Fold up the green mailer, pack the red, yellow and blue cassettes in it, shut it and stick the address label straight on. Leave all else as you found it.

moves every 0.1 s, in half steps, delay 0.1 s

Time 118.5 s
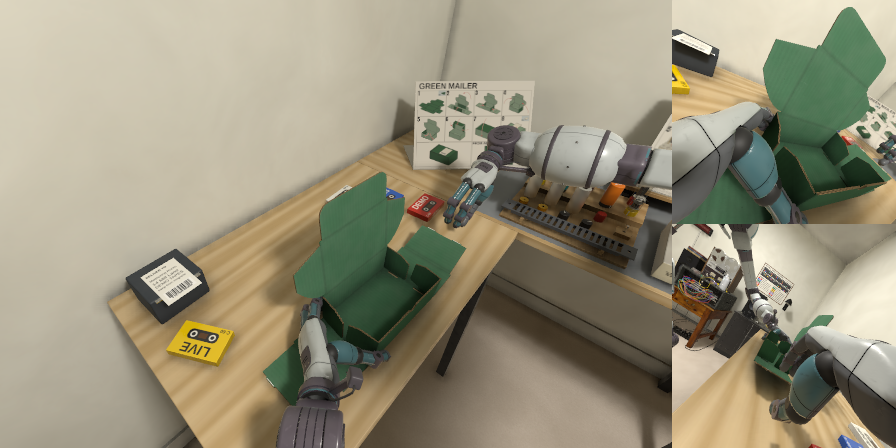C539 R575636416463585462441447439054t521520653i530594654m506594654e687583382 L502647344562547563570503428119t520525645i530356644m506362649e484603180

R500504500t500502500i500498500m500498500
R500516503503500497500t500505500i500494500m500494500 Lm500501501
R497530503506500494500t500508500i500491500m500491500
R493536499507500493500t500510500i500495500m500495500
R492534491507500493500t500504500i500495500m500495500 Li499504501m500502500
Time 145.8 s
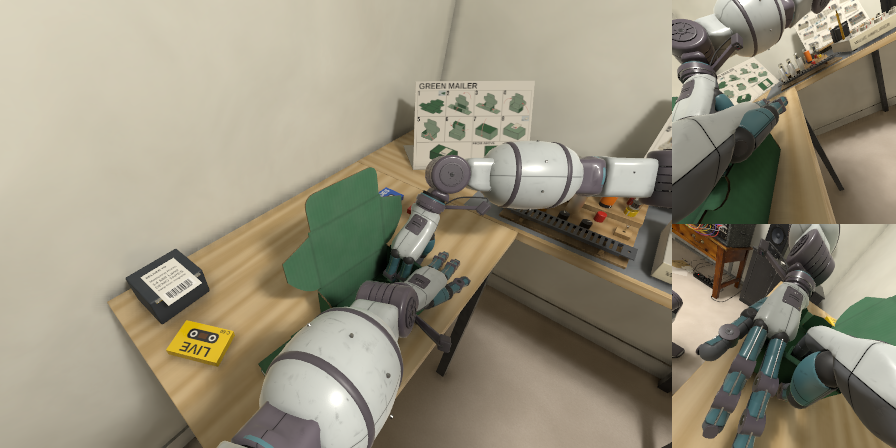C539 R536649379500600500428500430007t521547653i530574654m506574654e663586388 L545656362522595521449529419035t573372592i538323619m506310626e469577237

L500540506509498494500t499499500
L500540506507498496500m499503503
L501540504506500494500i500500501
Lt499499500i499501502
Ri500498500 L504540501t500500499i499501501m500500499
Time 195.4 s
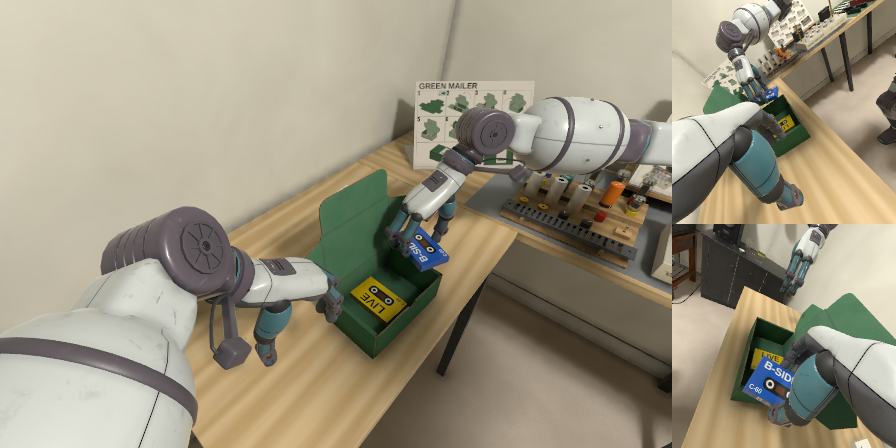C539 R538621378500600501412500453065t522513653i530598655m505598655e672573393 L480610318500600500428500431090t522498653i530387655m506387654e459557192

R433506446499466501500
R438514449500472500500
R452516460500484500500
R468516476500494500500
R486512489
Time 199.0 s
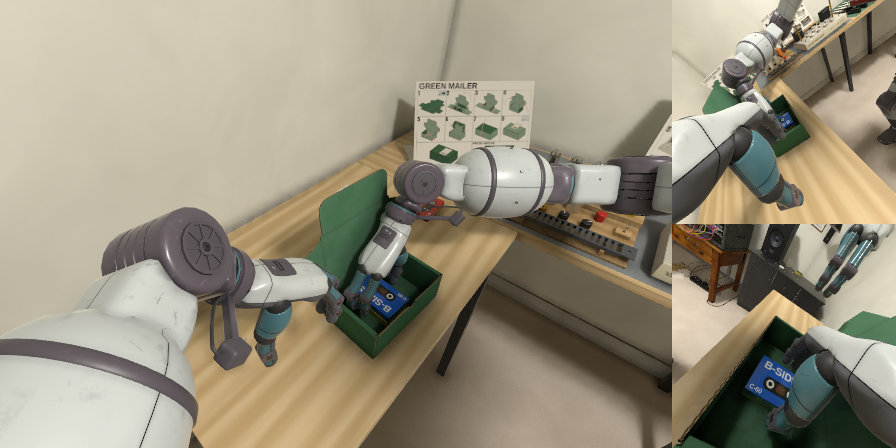C539 R518644363500600500430500429089t522503653i530613655m505612655e646590388 L480610318500600500428500431090t522498653i530387655m506387654e459558192

R503422500
R508420500
R525426514500510500500
R546442533500520500500
R566466550499530499500
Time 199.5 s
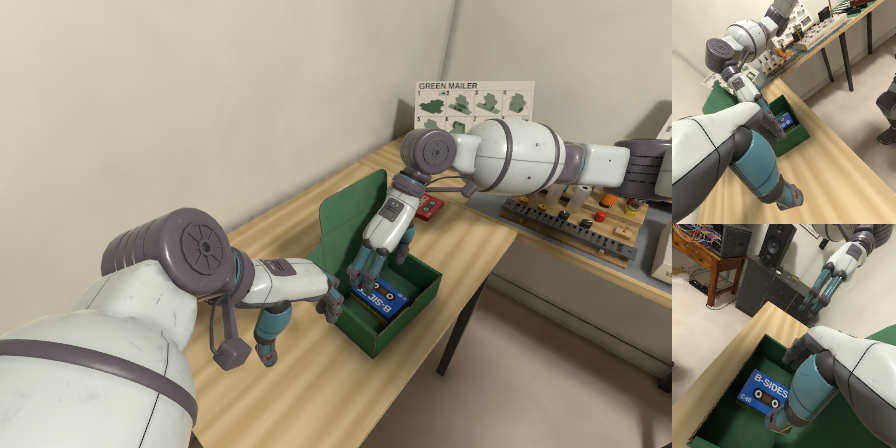C539 R520625364500600501428500430089t522503653i530613655m505612655e648582392 L480610318500600500428500431090t522498653i530387655m506387654e459558192

R577484559499534499500
R583492561500536500500e610456501
R583494561499536501500e612450497
R580494564499538501500
R579496563499538499500
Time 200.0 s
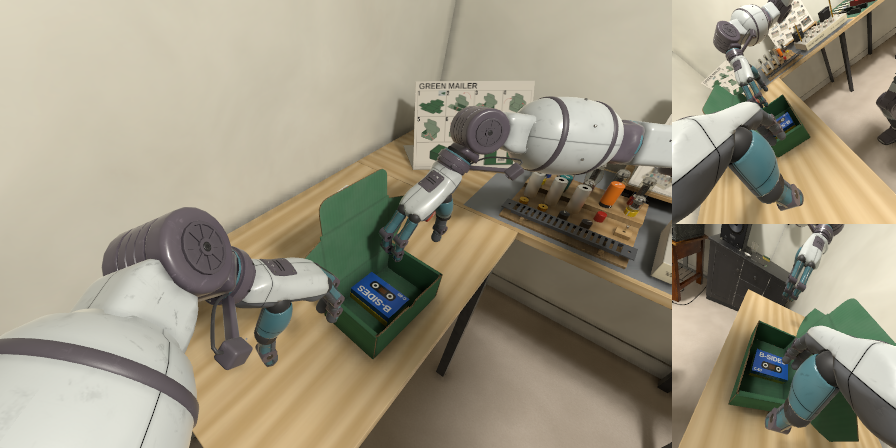C539 R539620379500600500411500455089t522503653i530613655m505612655e674572393 L480610318500600500428500431090t522498653i530387655m506387654e459558192

R573496568500536500500
R562498574500536500500
R546506584500536500500
R533510594500536500500
R525514599501538499500
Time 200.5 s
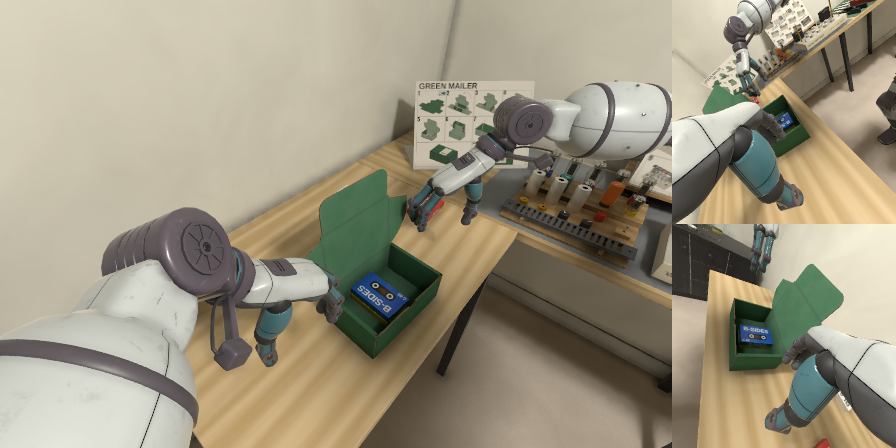C539 R557620398499600500401499487089t522503653i530613655m505612655e695560389 L480610318500600500428500431090t522498653i530387655m506387654e459558192

R519514599501538499500
R515514601500536500500e501492501
R512514601501536501500
R508516602503538500500
R505520602503538500500
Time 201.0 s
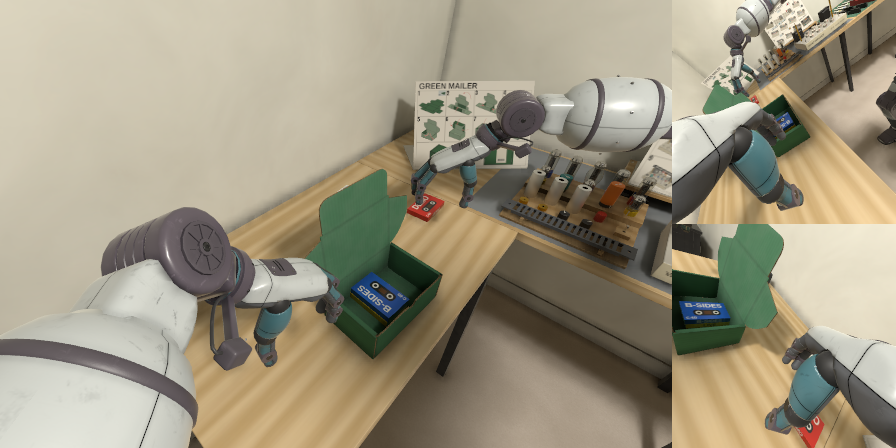C539 R562623424500600499402500521089t521503653i530613655m505612655e697557389 L480610318500600500428500431090t522498653i530387655m506387654e459557192

R503520603503538500500
R502522599503536500500
R501534581501536499500
R500546557503534500500
R500548528503526500500
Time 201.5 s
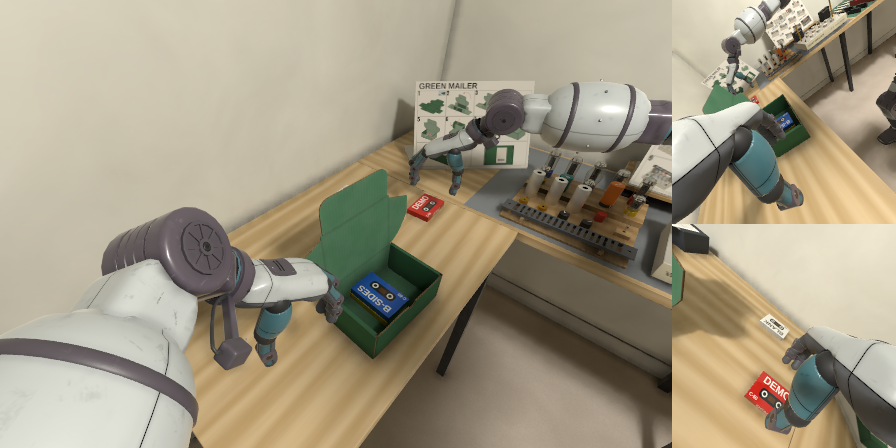C539 R564630449500600499415501552089t521503653i530613655m505612655e691563390 L480610318500600500428500431090t522498653i530387655m506387654e459558192

R497540508503516500500
R497522500503508500500
hold
R499500499500500500500
hold
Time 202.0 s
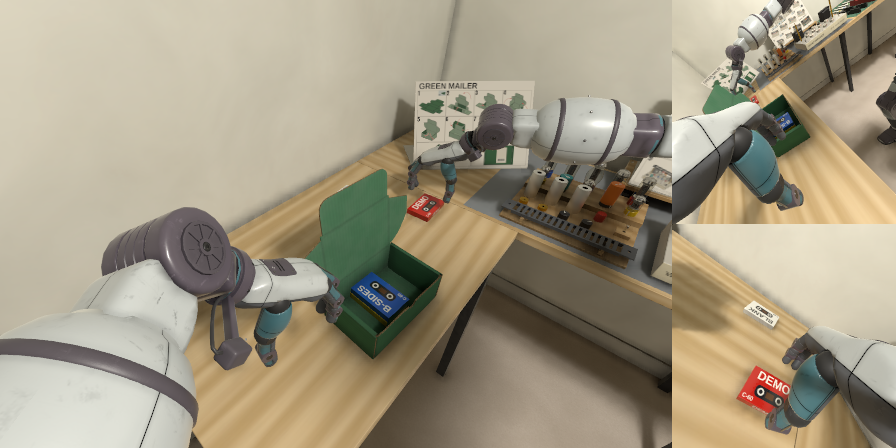C539 R564638453500600500423500564089t522503653i530613655m505612655e688567389 L480610318500600500428500431090t522498653i530387655m506387654e459558192

hold
R500516500t500501500i500498500m500499500
R503534500t500505500i500495500m500495500
R503542500
R500538500i500495500m500495500
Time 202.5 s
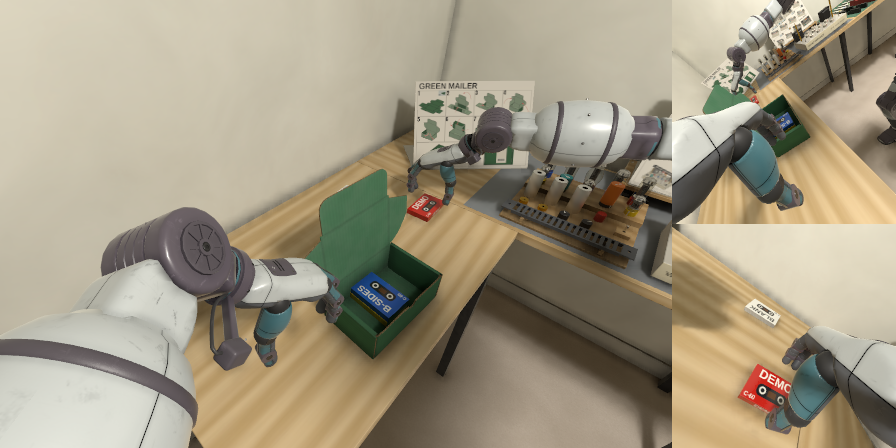C539 R564641453500600500423500563087t522504653i530611655m505611655e688569389 L480610318500600500428500431090t522498653i530387655m506387654e459558192

R500534500t500504500i500495500m500495500
R500530500t500504500i500495500m500495500
R500516500t500504500i500495500m500495500
Rt500504500i500495500m500495500
Rt500504500i500495500m500495500
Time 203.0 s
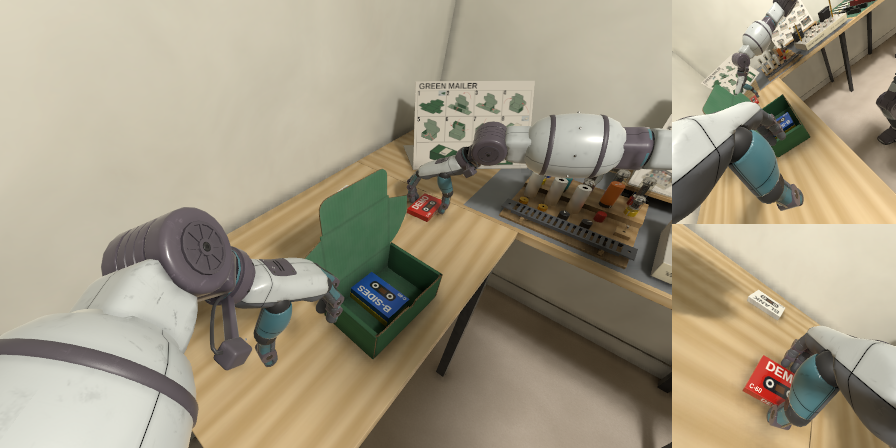C539 R564649453500600500423500563072t522511653i530603655m505603655e687572388 L480610318500600500428500431090t522498653i530387655m506387654e459558192

Rt500504500i500495500m500494500
Rt500502500i500499500m500499499
Rt500507500i500496500m500498499
Rt500513499i500493499m500497499
Rt500515499i500492499m500495499
Rt500515499i500490499m500494499
Rt501515499m500493499
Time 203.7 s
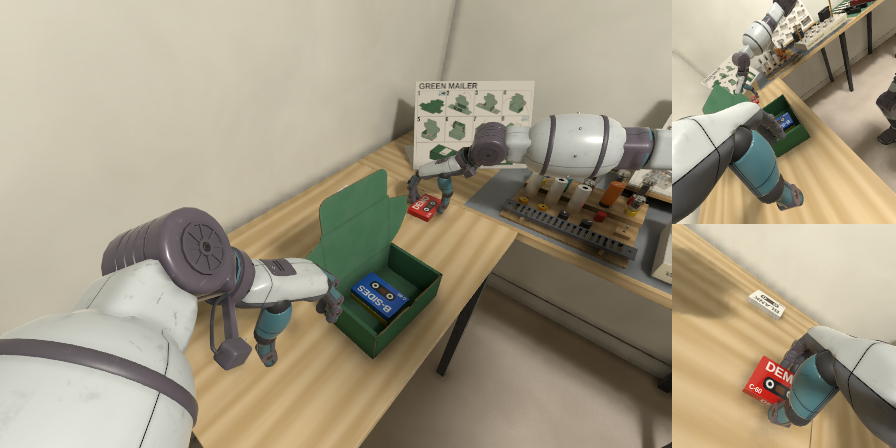C539 R564649453500600500423500563065t521514653i530599654m505599654e687572388 L480610318500600500428500431090t522498653i530387655m506387654e459558192

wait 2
R500470500e506480506
R500438497
R499416482500492500500
R502424459500484500500
R499436436500474500500
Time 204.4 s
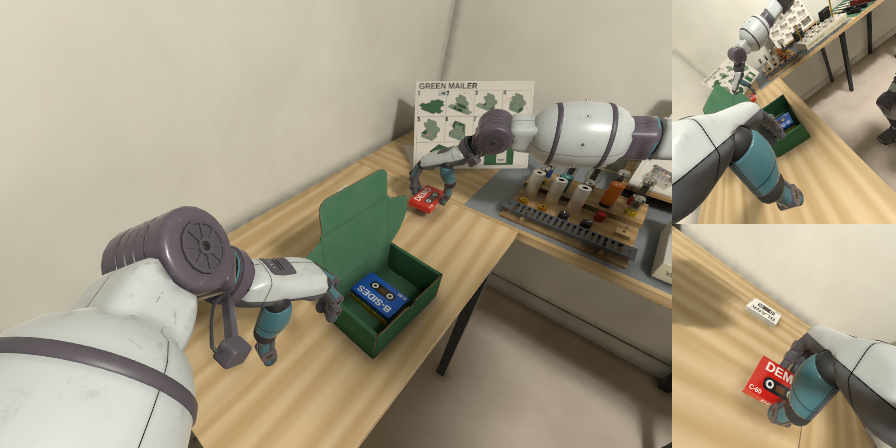C539 R564639452500600500421500562065t522513653i530599654m505599655e689567389 L480610318500600500428500431090t522498653i530387655m506387654e459557192

R499454417500466500500
R498466407499460499500
R496468405499460499500
R496470405497460500500
R497474402497460500500
